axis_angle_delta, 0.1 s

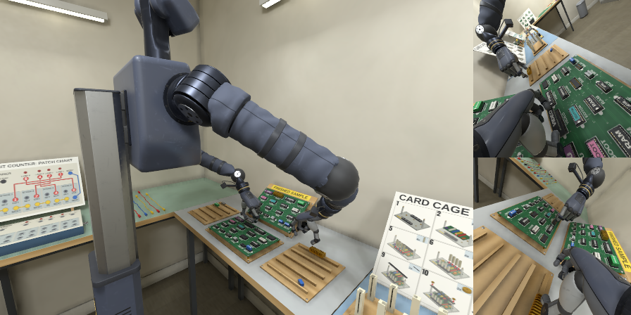R 499 -211 45, 0 0 -100, -1 100 0, 40, tips 15 9 115, 15 84 116, 7 44 75, -10 40 66, -21 39 60. L 444 47 35, 0 0 -100, -1 100 0, 29, tips 16 -18 107, 16 -78 108, 6 -45 63, -10 -42 56, -22 -42 51. Base. Camera -169 -650 506, 60 78 -18, 79 -61 0

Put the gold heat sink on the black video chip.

right position: 0.7 -4.4 0.0; rotation: -0.47 -0.58 -0.67 0.7; gripper: 4.0; thumb: 0.1 0.0 0.0; index: 0.0 0.0 0.0; middle: 0.0 0.0 0.0; little: 0.0 0.0 0.0
left position: 0.0 0.0 -1.0; rotation: -0.88 -0.48 0.06 0.2; gripper: 1.3; thumb: 0.0 -0.6 -0.2; index: 0.1 0.9 -0.2; middle: 0.0 0.0 0.0; ring: 0.0 0.0 0.0; little: 0.0 0.0 0.0
base: 0.0 0.0 0.0
